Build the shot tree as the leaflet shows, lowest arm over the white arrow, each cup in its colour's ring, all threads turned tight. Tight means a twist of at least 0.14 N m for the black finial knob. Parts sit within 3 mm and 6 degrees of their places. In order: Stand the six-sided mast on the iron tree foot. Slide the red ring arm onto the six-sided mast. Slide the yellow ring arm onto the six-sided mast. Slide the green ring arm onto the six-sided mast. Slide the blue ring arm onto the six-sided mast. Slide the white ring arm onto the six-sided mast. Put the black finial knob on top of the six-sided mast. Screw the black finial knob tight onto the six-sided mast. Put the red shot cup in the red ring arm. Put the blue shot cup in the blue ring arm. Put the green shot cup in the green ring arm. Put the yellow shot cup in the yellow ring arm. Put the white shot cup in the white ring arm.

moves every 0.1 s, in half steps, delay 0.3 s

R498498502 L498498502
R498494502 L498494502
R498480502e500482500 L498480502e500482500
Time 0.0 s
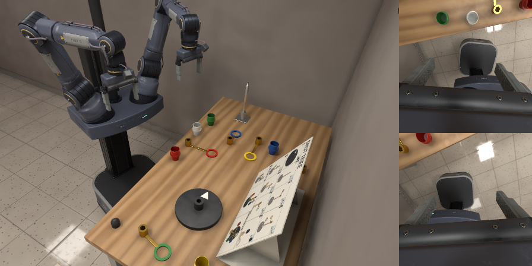C538 R432630467500600500429500430110e358569494 L493630531500600500429500430110e462568602

R498462500e500464500 L498462502e500464500
R498448500e500452500 L498448502e500452498
R498446502e502454500 L498446502e500454498
R500450502e502456500 L500450500e502456498
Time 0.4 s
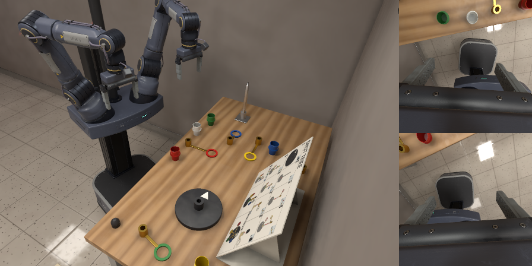C538 R432626467500600500429500430110e358566494 L493626531500600500429500430110e461565603

R500462502e502456498 L500462500e502456498
R498482502e500468498 L498480502e500468498
hold
hold
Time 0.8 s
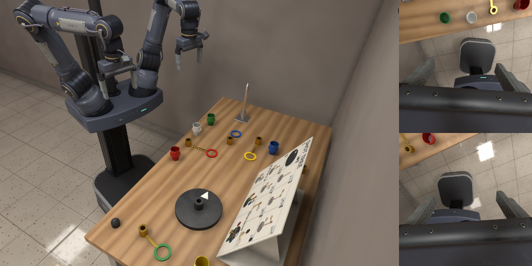C538 R432617467500600500429500430110e358556494 L493616531500600500429500430110e462555602

hold
hold
R490496490500504500500 L514502506500498500492
R477496479500508500500 L532508509500496500500
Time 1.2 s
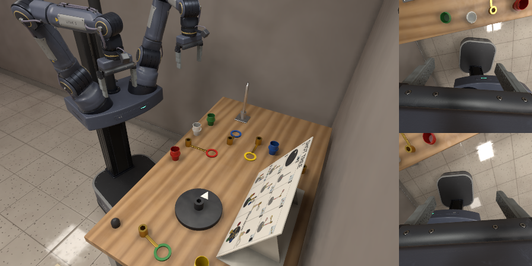C538 R432616467500600500429500430110e358555494 L493615531500600500429500430110e461553602

R461496461500512500500 L559516516500494500500
R448494449500516500500 L577522522500492500492
R442494440500518500500 L591526525500490500492
R438494436498520500500 L599526525500490498492
R438494436498520500500 L601528527500490498492
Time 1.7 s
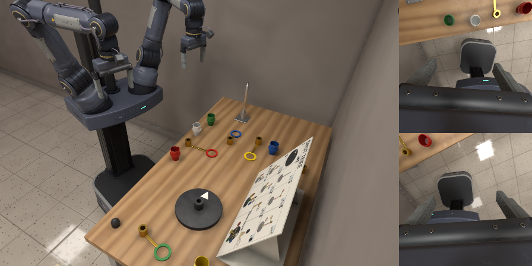C538 R426616461500600500424500435110e355555495 L502618533500600500431500428098e464554600

R442494444500518500500 L599526527500490498492
R457496457500514500500 L599526527500490498492
R471498471500510500500 L599526525500490498492
R486498486 L599528527500488500492
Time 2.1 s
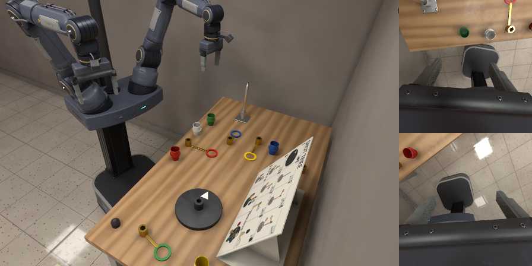C538 R413614446500600500415500447110e352555496 L525624539500600500437500422082e470556594

R492498496 L599528527500488500492
L599528527500490498492
L597528525500490498492
L581534522500490498492
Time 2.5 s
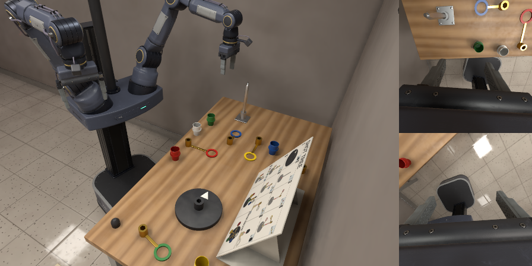C538 R409614442500600500413501451110e351555495 L543629544499600500443500418066e481563587

L563540516498490498492
L538540511500494498492
L518532505500496498492
L504518502
